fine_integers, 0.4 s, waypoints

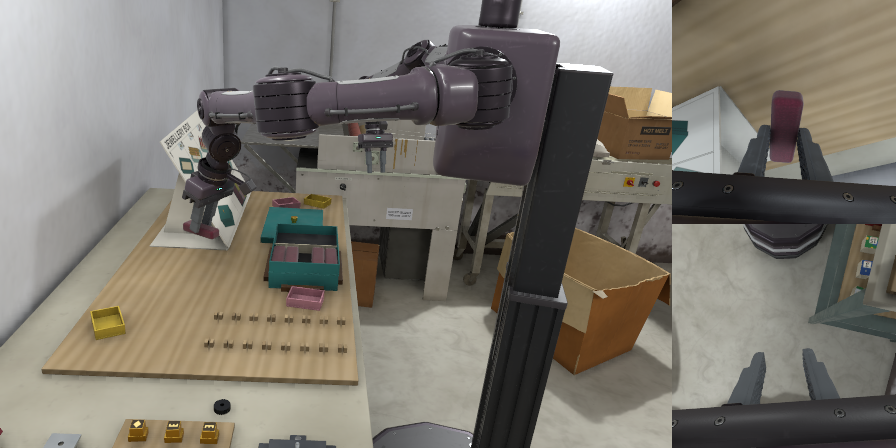R 360 -636 73, -16 25 -96, 84 55 0, 38. L 624 110 118, 29 -7 -95, 25 97 0, 28. Base. Camera 85 1108 592, 21 -90 -38, -97 -25 6
36019,-63615,7264,-13659,-25248,-2073,3757,62391,11042,11766,3579,28148,-493,2758,0,0,0

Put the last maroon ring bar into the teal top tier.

35997,-63605,7280,-13665,-25254,-2067,3757,51384,9773,13289,11566,26230,-1695,2369,-9,-26,2
